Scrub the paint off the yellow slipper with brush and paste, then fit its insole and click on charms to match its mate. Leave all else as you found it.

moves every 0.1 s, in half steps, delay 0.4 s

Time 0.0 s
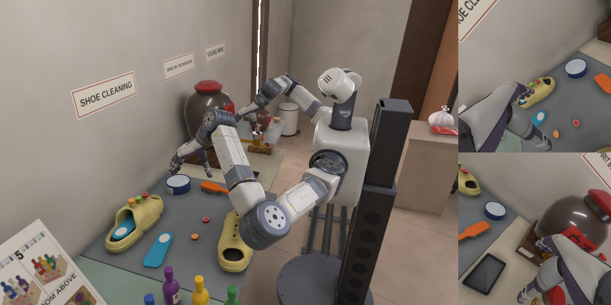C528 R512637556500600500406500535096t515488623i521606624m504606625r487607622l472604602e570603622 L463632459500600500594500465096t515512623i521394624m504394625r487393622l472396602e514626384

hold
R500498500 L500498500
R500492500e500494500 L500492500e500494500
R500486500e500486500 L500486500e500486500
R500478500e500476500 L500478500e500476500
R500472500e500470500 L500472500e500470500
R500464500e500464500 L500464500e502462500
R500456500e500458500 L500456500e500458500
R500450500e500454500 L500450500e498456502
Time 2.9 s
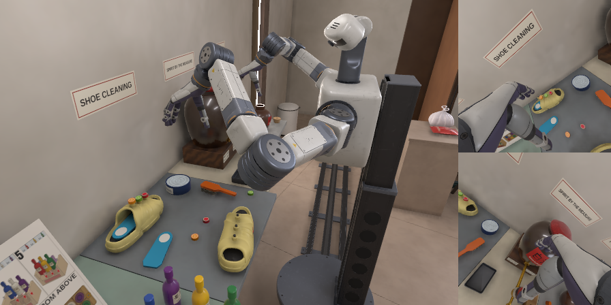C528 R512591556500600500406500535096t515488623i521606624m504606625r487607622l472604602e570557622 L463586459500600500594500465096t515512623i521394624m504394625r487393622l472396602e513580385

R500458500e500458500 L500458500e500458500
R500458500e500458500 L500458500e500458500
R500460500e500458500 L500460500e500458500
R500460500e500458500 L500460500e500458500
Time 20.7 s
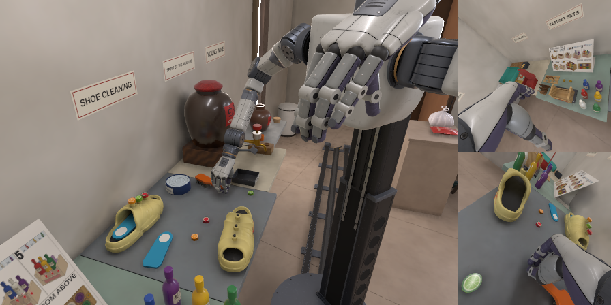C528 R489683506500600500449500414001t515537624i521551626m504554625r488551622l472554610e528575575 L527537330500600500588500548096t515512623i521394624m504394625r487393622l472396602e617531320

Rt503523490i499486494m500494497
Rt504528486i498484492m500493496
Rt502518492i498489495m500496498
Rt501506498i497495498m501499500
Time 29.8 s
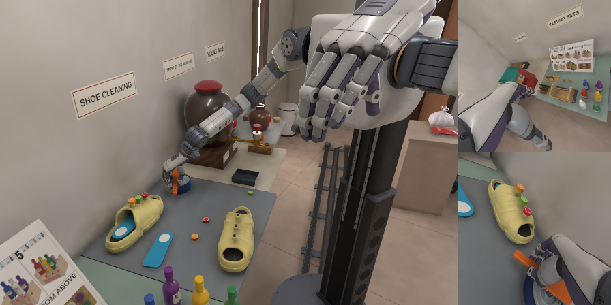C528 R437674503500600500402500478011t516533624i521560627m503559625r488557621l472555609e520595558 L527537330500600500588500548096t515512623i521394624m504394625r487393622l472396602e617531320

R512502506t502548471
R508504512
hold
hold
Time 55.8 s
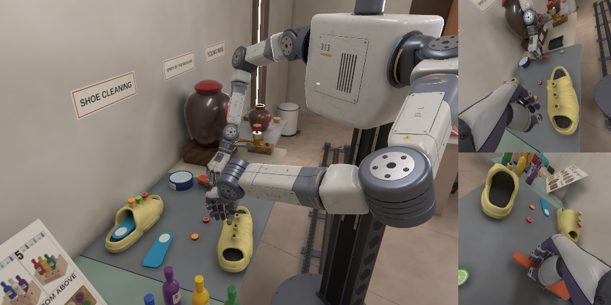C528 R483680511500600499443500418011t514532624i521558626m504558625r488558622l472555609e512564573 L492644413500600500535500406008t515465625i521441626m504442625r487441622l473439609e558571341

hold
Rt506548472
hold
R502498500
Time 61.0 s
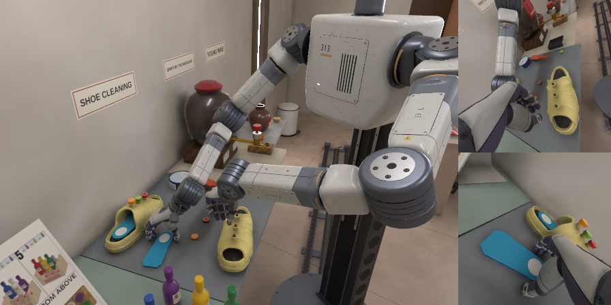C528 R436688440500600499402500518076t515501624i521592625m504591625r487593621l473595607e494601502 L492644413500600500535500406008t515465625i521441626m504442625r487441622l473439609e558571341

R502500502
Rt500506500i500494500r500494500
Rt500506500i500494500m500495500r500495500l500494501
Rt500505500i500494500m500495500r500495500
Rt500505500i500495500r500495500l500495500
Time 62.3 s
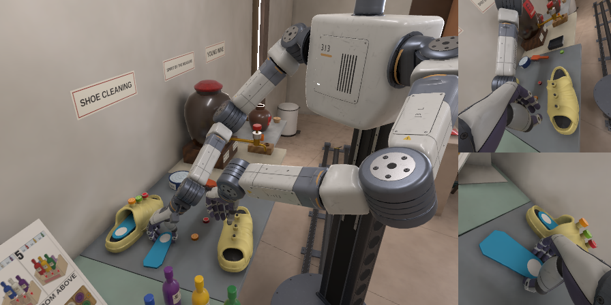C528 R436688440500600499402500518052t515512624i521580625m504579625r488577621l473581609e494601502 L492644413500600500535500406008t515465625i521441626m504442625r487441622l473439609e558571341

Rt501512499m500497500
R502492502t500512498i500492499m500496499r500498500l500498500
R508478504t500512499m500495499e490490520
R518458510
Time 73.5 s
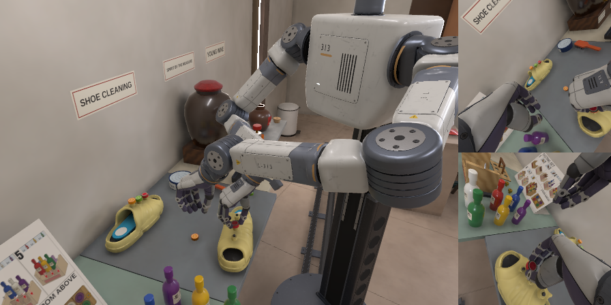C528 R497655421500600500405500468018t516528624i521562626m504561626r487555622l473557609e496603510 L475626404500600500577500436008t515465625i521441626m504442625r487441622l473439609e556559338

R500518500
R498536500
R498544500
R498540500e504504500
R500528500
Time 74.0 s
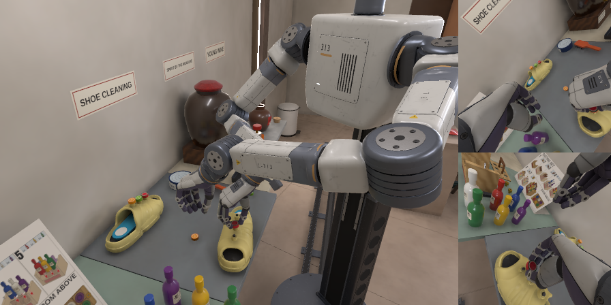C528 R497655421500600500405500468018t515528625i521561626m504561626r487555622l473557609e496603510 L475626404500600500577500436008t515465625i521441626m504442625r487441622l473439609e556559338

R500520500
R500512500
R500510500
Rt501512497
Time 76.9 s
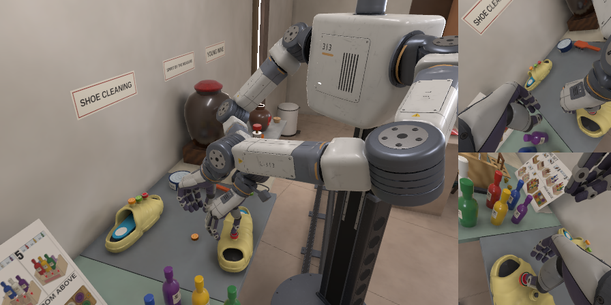C528 R490664419502600499406501467037t512521623i522572626m504573626r487573622l473575610e496602509 L476626404500600500577500436008t515465625i521441626m504442625r487441622l473439609e556559339

Rt507502503
Rt508502502
R498530508t509496502i499505500m500505500r500505500l500505500
R500502508t509495501
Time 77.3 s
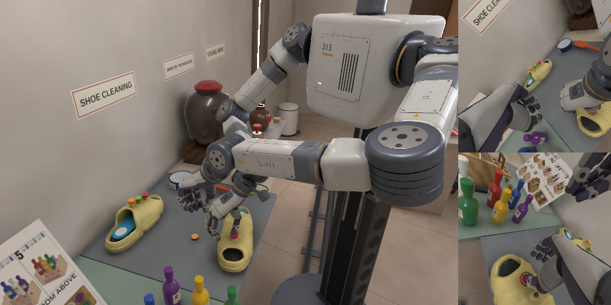C528 R490664419503600499406502467037t512521623i522572626m504573626r487573622l473575610e496602509 L475626404500600500577500436008t515465625i521441626m504442625r487441622l473439609e556559339

R500478508t508493501
R504456506t505493500i500501500
R508442522t497498499e486482520
R516440546t494501499
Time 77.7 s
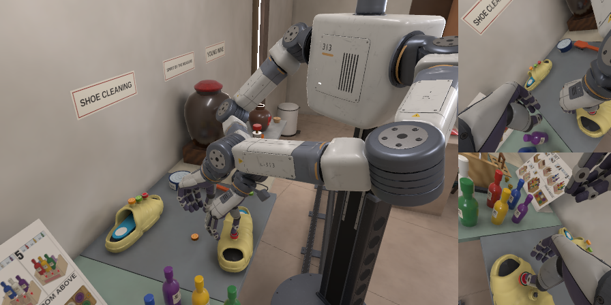C528 R490663420503600500406503467039t515521625i521575626m504575626r487575622l473577610e496602510 L475626404500600500577500436008t515465625i521441626m504442625r487441622l473439609e556560338

R520452574
R526472596
R530492612
R534508616t499500500e516466606
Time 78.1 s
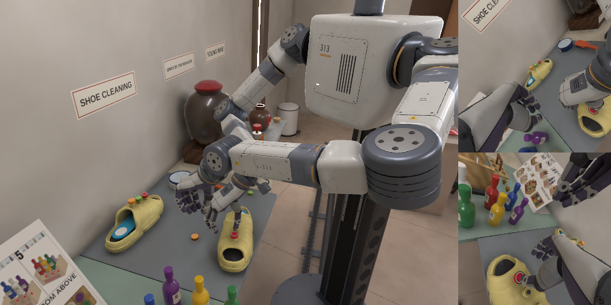C528 R490656422501600500405501467047t521515625i521577626m504578626r487578622l473579610e494601511 L474626403500600500577500436008t515465625i521441626m504442625r487441622l473439609e556559338

R534518616e520460604
R534526614e524456600
R532532614e530454596
R530536610e530450588
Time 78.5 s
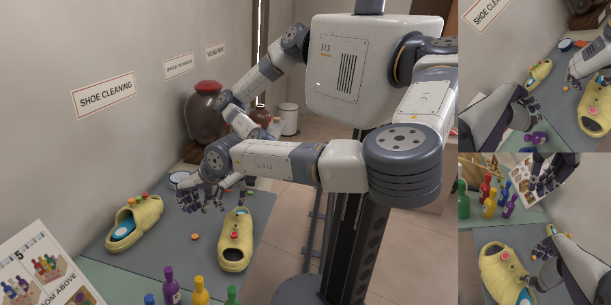C528 R496650442500600500405500468046t516516625i521577626m504578626r487578622l473580610e496594533 L474626404500600500577500436008t515465625i521441626m504442625r487441622l473439609e556559338

R530540610e530448578
R532542608e530446570
R532546608e528448560
R532550608e526452550
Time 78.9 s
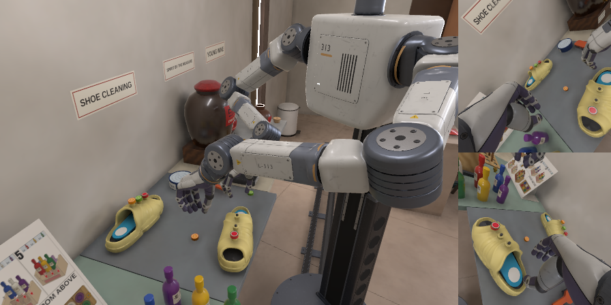C528 R502654462500600500405500468046t515516625i521577626m504578626r487578622l473580610e499588548 L475626404500600500577500436008t515465625i521441626m504442625r487441622l473439609e556559338

R530550604
R526550596
R522546582
R520542566
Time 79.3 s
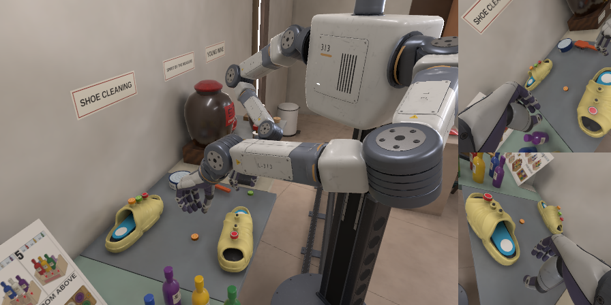C528 R509663486500600500405500468046t515516625i521577626m504578626r487578622l473580610e507575564 L475626404500600500577500436008t515465625i521441626m504442625r487441622l473439609e556559338

R514534548
R508526530
R504518516
R502510506
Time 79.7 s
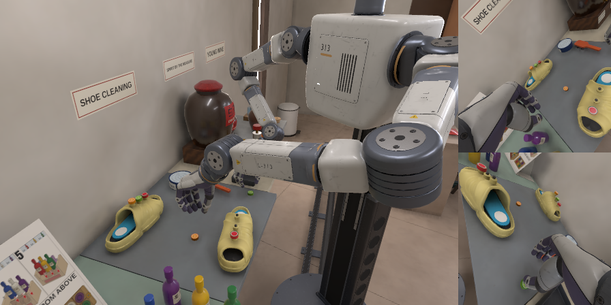C528 R514673504500600500405500467046t515516625i521577626m504578626r487578622l473580610e510570569 L475626404500600500577500436008t515465625i521441626m504442625r487441622l473439609e556559338

hold
hold
R502520502t500505500i500495500m500494500r500495500l500497500
R504540502
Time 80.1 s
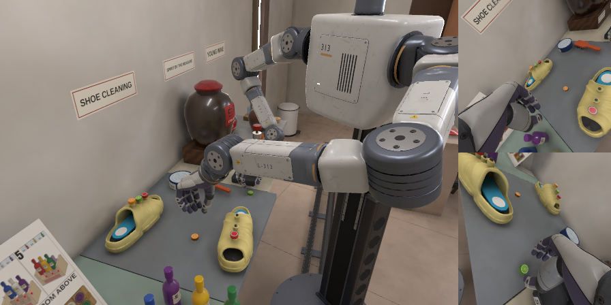C528 R516677510501600500405500468046t515516625i521577626m504578626r487578622l473580610e511571570 L475626404500600500577500436008t515465625i521441626m504442625r487441622l473439609e556559338

R504550502t500505500i500495500m500494500r500495500
R500544502t500505500i500494500m500494500r500495500l500497500
R500532500t500505500i500494500m500494500r500495500l500497500
R500518500t500505500i500494500m500494500r500495500l500497500
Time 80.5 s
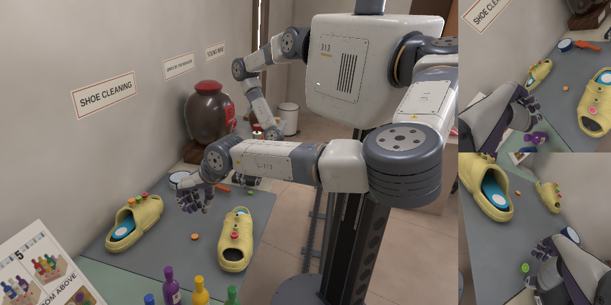C528 R516681510500600500405500467039t515520625i521573626m504573626r487574622l473577610e512573569 L475626404500600500577500436008t515465625i521441626m504442625r487441622l473439609e556559338

Rt500505500i500494500m500494500r500495500l500497500
Rt500505500i500494500m500494500r500495500l500497500
Rt500506500i500494500m500494500r500495500l500496500
Rt500503499i500498499m500499499r500493500l500494500
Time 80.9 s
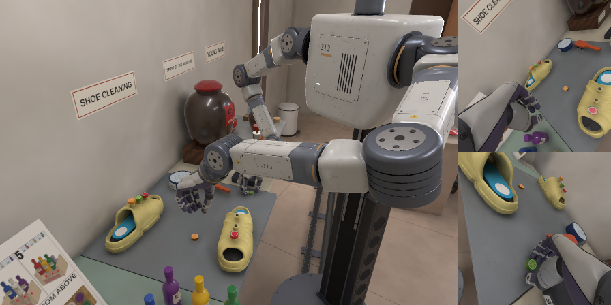C528 R516688510500600500405500468027t515525625i521567626m504566626r487568622l473574610e513578567 L475626404500600500577500436008t515465625i521441626m504442625r487441622l473439609e556559338

Rt500507498i500497499m500499499r500493500l500487500
Rt501512496i500496498m500498498
Rt501514496i500494498m500497498
Rt501512497m500496499
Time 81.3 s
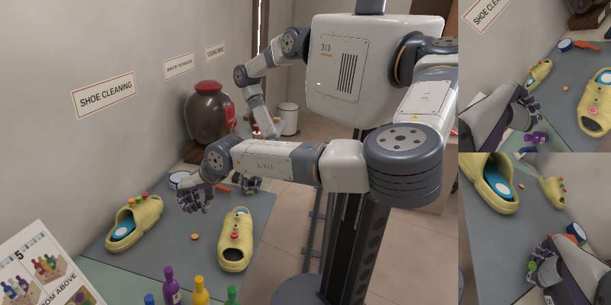C528 R516688510501600500405500468021t515526625i521562626m504561626r487561622l473569610e513578567 L475626403500600500577500436008t515465625i521441626m504442625r487441622l473439609e556559338

R500502500
R498492494i499493498
R496476484e488490498
R492458468t500509498i500494499m501496498
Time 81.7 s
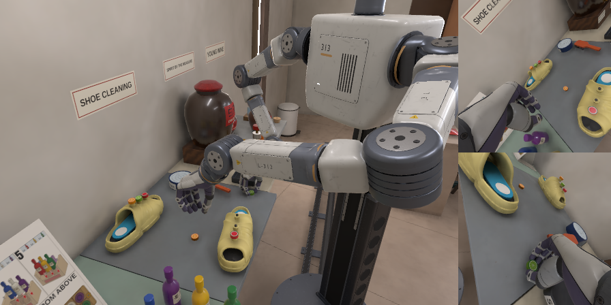C528 R516688510500600500405500468019t515529624i521562625m504562625r487556622l473558610e513578567 L475626404500600500577500436008t515465625i521441626m504442625r487441622l473439609e556559338

R488448448t500508498i500495499
R484442428
R482436412
R478436402
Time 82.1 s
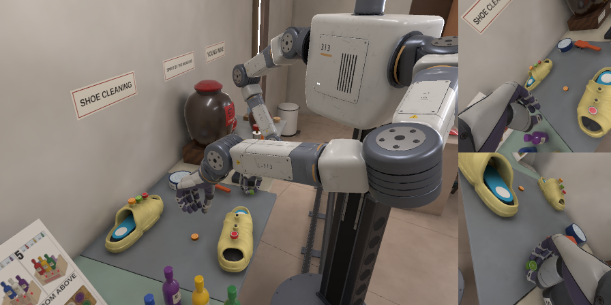C528 R515684507500600500405500468019t515528624i521562625m504562626r487556622l473558610e511577567 L475626404500600500577500436008t515465625i521441626m504442625r487441622l473439609e556559338

R478436396
R476440394e474538454
R476442394e470544442
R476446394e470546434
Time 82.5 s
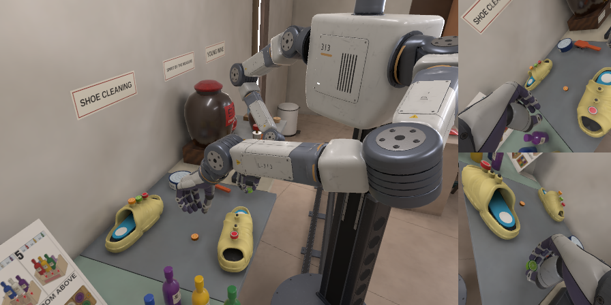C528 R512672491500600500405500468019t515528624i521562626m504562625r487556622l473558610e509578564 L475626404500600500577500436008t515465625i521441626m504442625r487441622l473439609e556559338

R476448390e472550424
R476450388e474550414
R476456388e474546406
R476462390e476542400
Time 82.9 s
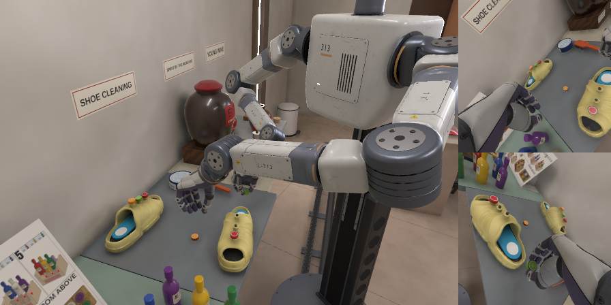C528 R507660470501600500405500468019t515528624i521562626m504562625r487556622l473558610e503586553 L475626404500600500577500436008t515465625i521441626m504442625r487441622l473439609e556559338

R476470392e478536398
R478484404e484528410
R482500420e492520424
R488512444
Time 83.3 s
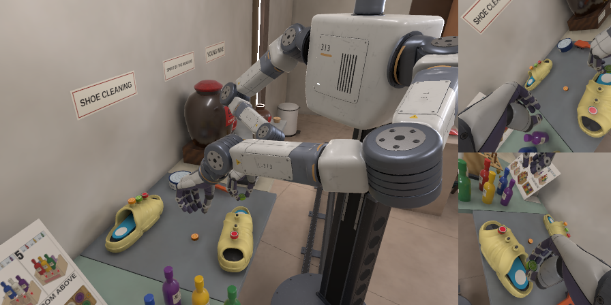C528 R502651448501600500405501468019t515528624i521562626m504562625r487556622l473558610e498595535 L475626404500600500577500436008t515465625i521441626m504442625r487441622l473439609e556559338

R494520470
R498518488
R500512498
R500504500
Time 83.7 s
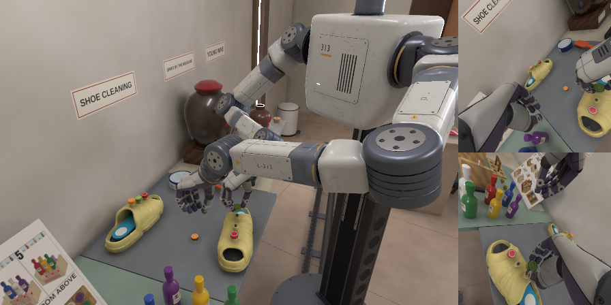C528 R499650432501600500405501468019t515528624i521562626m504562625r487556622l473558610e496600520 L475626403500600500577500436008t515465625i521441626m504442625r487441622l473439609e556559338

hold
hold
hold
R500520500
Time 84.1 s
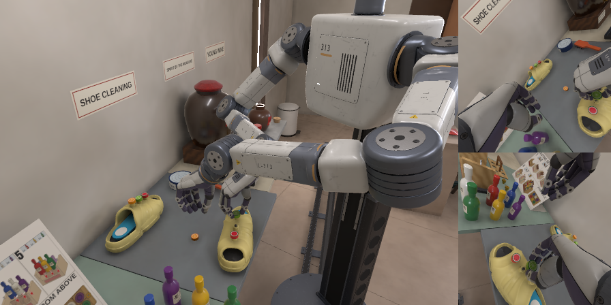C528 R498653430501600500405500468019t515528624i521562626m504562625r487556622l473558610e496601518 L475626404500600500577500436008t515465625i521441626m504442625r487441622l473439609e556559338

R498538500
R498546500
R498538500
R500528500t501508498
R500520500
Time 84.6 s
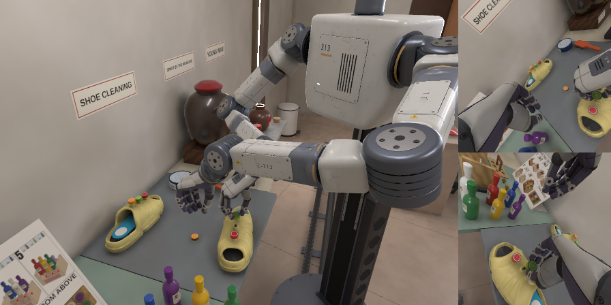C528 R498655430501600500405501468019t515528624i521562626m504562625r487556622l473558610e497601518 L475626404500600500577500436008t515465625i521441626m504442625r487441622l473439609e556559338

R500512500
R500508500
hold
hold
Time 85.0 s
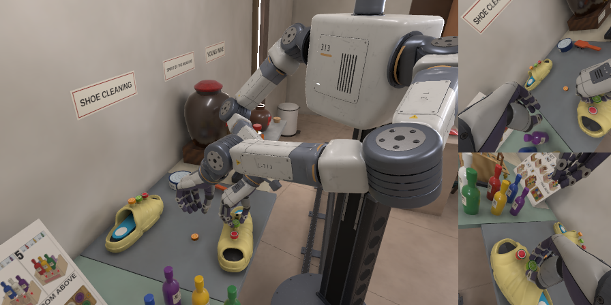C528 R498662430501600500405500468019t515528624i521562626m504562625r487556622l473558610e499603519 L475626404500600500577500436008t515465625i521441626m504442625r487441622l473439609e556559338

Rt501509498i499494498m500497499
Rt501511498
Rt501512497i499493498m500496499
Rt501506499i500497499m500498500
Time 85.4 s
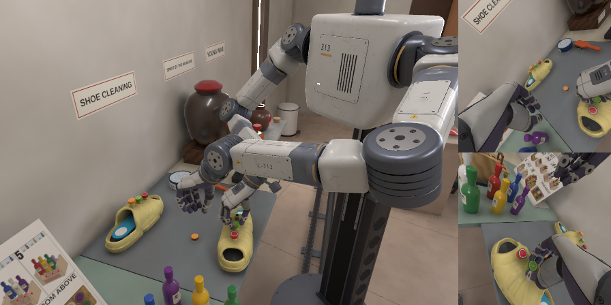C528 R498663430500600500405500468019t515528624i521562626m504562625r487556622l473558610e499603519 L475626404500600500577500436008t515465625i521441626m504442625r487441622l473439609e556559338

Rt500499500i501500500m501500500
Rt500498500i500502500m500502500r500502500l500502500
Rt500496500i500504500m500504500r500505500l500505500
R500494500t500492500i500510500m500510500r500514500l500511500e492496498
R500484500t500494500r500511500l500510500e490494498
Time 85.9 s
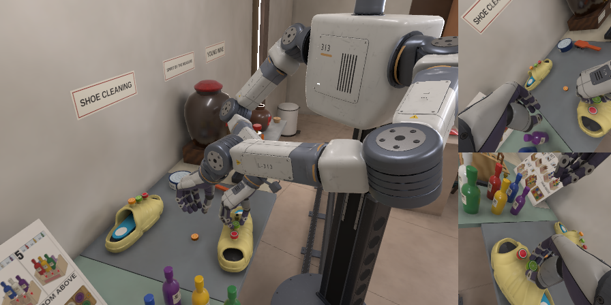C528 R498663430500600500405500468020t516528624i521562625m504562626r487556622l473558610e500603519 L475626404500600500577500436008t515465625i521441626m504442625r487441622l473439609e556559338

R496476500t500498500r500510500l500510500e490492500
R488474498i500501500m500501500r500505500l500507500e490490500
R476480496
R462492494
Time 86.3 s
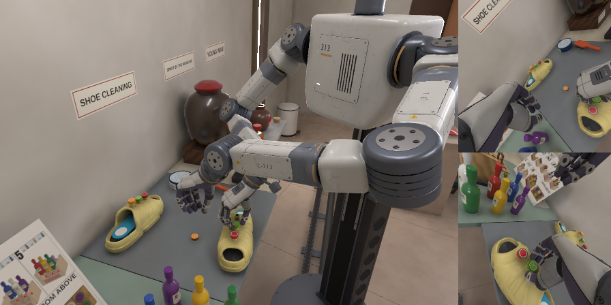C528 R498663430501600500405500468033t515521625i521569626m504569626r487566622l473566610e498603518 L475626404500600500577500436008t515465625i521441626m504442625r487441622l473439609e556560338

R462502494
R478510496
R496516498
R502518500
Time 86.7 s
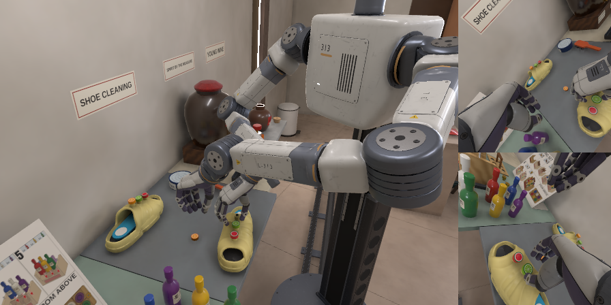C528 R495658430501600500405500468036t515521625i521572626m504572625r487573622l473574610e496601519 L475626404500600500577500436008t515465625i521441626m504442625r487441622l473439609e556559338

R502522500
R500528502
R500534502
R500540504
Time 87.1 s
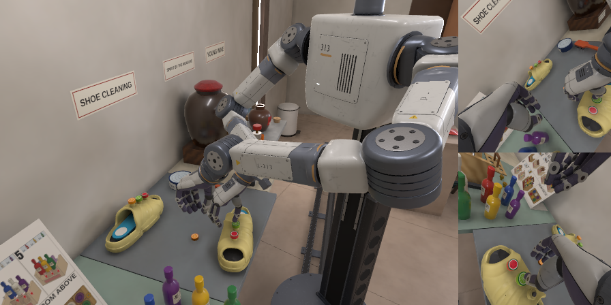C528 R491661429501600500405500468036t515521625i521572626m504572625r487573622l473575610e496601518 L475626404500600500577500436008t515465625i521441626m504442625r487441622l473439609e556559338

R498540504t502500501
R498540508
R498540508t504500502
Rt505501502
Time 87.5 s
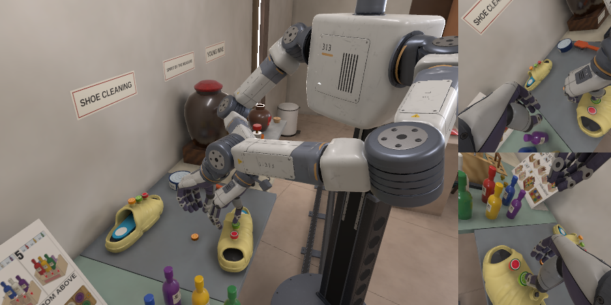C528 R491661428501600499406501467036t513521624i521572626m504572625r487573622l473575610e497601518 L475626404500600500577500436008t515465625i521441626m504442625r487441622l473439609e556559339

hold
Rt506501502
hold
R500536508t507495501i500505500m500505500r500505500l500505499
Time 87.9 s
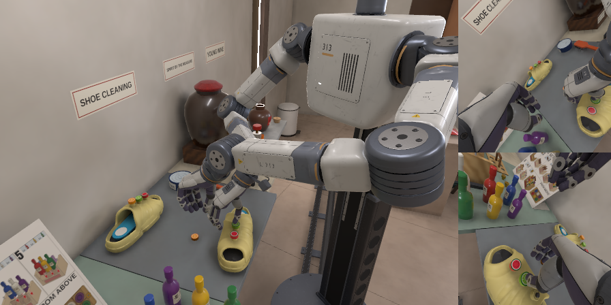C528 R491661428503600499406502467036t512521624i521572626m504572625r487573622l473575610e496601518 L475626404500600500577500436008t515465625i521441626m504442625r487441622l473439609e556559339

R500514508e502500502
R498490508t507494501e494494504
R486478510t506492501
R470472514t501495500
R450488528t496500500
R434504536t495502499
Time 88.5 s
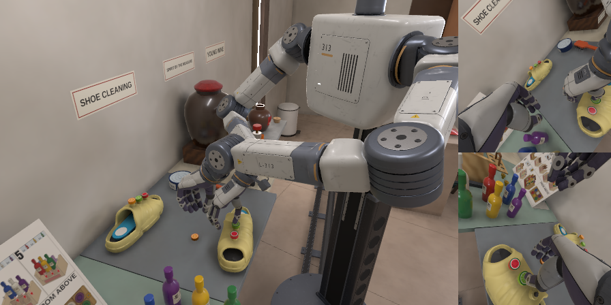C528 R491661429503600500406503467043t518519625i521577626m504577626r487577622l473579609e496600518 L475627404500600500577500436008t515465625i521441626m504442625r487441622l473439609e556559338

R416528544
R410542544e488472538
R420556542e494480526
R436560534e500492514
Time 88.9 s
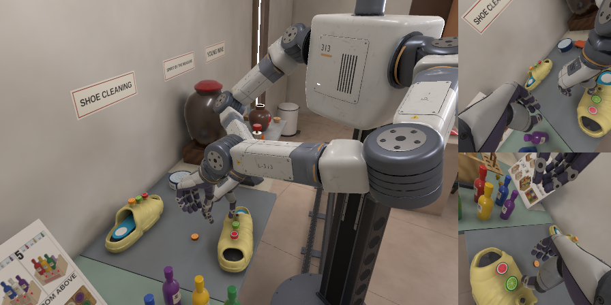C528 R484658433501600500405501468047t518515625i521577626m504577626r487578622l473580609e494598522 L475626403500600500577500436008t515465625i521441626m504442625r487441622l473439609e556559338

R456562524e506504502
R472556514
R488544506
R494530502
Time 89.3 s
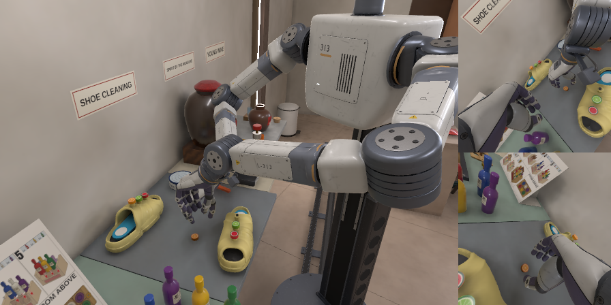C528 R467668442501600500405501468046t515516624i521577626m504577626r487578622l473580609e492592529 L474626404500600500577500436008t515465625i521441626m504442625r487441622l473439609e556559338

R498514500
R500506500
hold
hold
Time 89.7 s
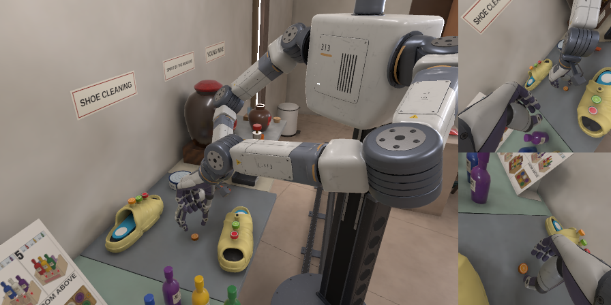C528 R463677444501600500405501468046t515516624i521577626m504577626r487578622l473580609e493594528 L475626404500600500577500436008t515465625i521441626m504442625r487441622l473439609e556559338

hold
R500520500t500505500i500495500m500495500r500495500l500494500
R500540500
R502550500i500494500m500495500r500495500l500494500
R500544500t500504500i500494500m500495500r500495500l500495500
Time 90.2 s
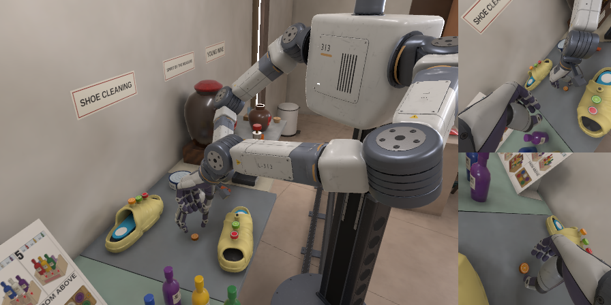C528 R463678444500600500405500468046t515516624i521577626m504577626r487578622l473580609e494595528 L475626404500600500577500436008t515465625i521441626m504442625r487441622l473439609e556559338

R500530500i500494500m500495500r500495500l500494500
R500518500t500504500i500494500m500494500r500495500
Rt500504500i500494500m500494500r500495500l500496500
Rt500504500i500494500m500494500r500495500l500496500
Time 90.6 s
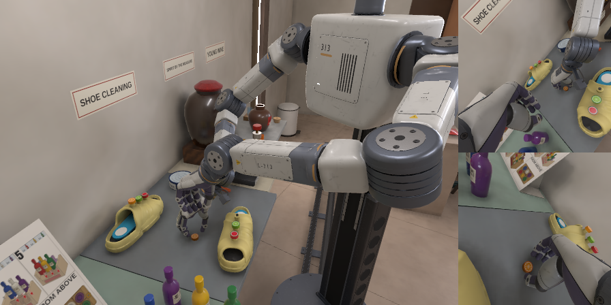C528 R463684444501600500405501468036t515521624i521572626m504572626r487573622l473574609e495597526 L475626404500600500577500436008t515465625i521441626m504442625r487441622l473439609e556559338

Rt499504500i500494500m500494500r500495500l500496500
Rt499500500i500494500m500494500r500495500l500496500
R500502502t500503499i500498499m500499499r500493500l500493500
Rt501509498i499497498
